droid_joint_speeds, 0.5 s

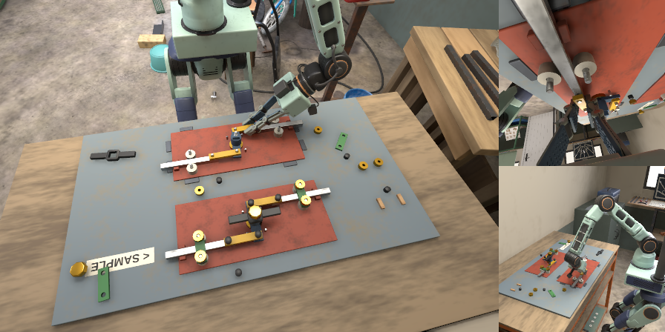R joints -24 47 18 109 -50 72 -14, 388 86 47, 0 -72 -69, 100 1 -1, 17. Torso joints 322. Base. Camera 863 -27 615, -51 12 -85, 20 98 2

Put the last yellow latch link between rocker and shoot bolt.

[0.01, -0.01, 0.00, 0.02, -0.01, -0.01, 0.00, 0.95, 0.000, 0.000, 0.000, 0.000]
